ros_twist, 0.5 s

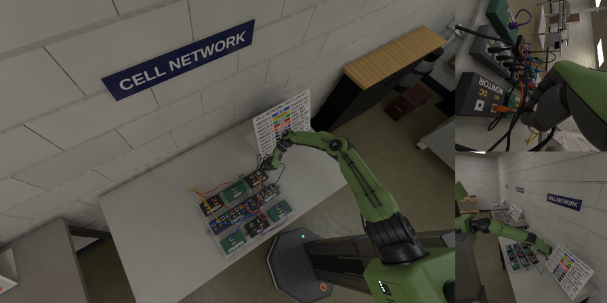R 255 -608 996, 73 -13 -68, 22 98 4, 2, tips 16 33 124, 16 56 125, 7 45 63, -10 44 56. Base. Camera 584 -256 2116, -13 -40 -91, -96 27 2

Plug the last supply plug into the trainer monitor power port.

twist: {linear: {x: -0.001, y: 0.003, z: -0.042}, angular: {x: -0.12, y: 0.00, z: -0.08}}
gripper: {position: 0.001}
thumb: {thumb_x: 0.000, thumb_y: 0.000, thumb_z: 0.000}
index: {index_x: 0.000, index_y: 0.000, index_z: 0.000}
middle: {middle_x: 0.000, middle_y: 0.000, middle_z: 0.002}
ring: {ring_x: 0.000, ring_y: -0.002, ring_z: 0.003}
cmd_vel: {linear: {x: 0.000, y: 0.000}, angular: {z: 0.000}}
